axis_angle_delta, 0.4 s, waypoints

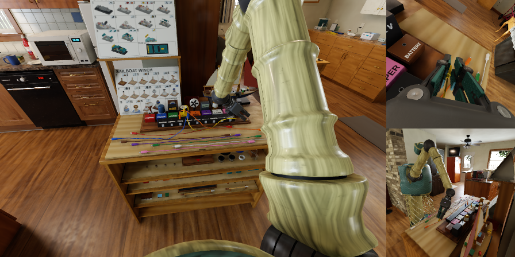R 640 -680 89, -18 -72 -67, -98 15 10, 11. Base. Head -29 39. Camera 124 -43 620, 67 -38 -64, -49 -87 0

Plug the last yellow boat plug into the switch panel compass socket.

position: 5.9 6.6 5.3; rotation: 0.95 0.05 0.32 25.6; gripper: 0.0
